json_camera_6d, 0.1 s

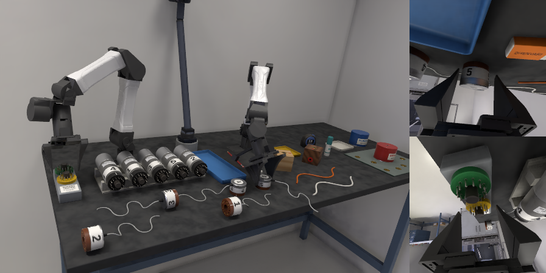R -447 103 1020, 18 97 -17, 86 -7 50, 75. L 215 161 1179, 31 94 -15, 78 -16 61, 75. Camera 541, 10 -94 -33
{"right": {"position": [-0.447, 0.103, 1.020], "rotation": [-0.470, 0.237, 0.850, 0.865, -0.068, 0.497], "gripper": 0.075}, "left": {"position": [0.215, 0.161, 1.179], "rotation": [-0.550, 0.304, 0.778, 0.775, -0.161, 0.611], "gripper": 0.075}}

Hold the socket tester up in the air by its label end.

{"right": {"position": [-0.451, 0.121, 1.024], "rotation": [-0.462, 0.238, 0.854, 0.870, -0.066, 0.489], "gripper": 0.075}, "left": {"position": [0.215, 0.140, 1.172], "rotation": [-0.551, 0.321, 0.770, 0.774, -0.149, 0.615], "gripper": 0.075}}
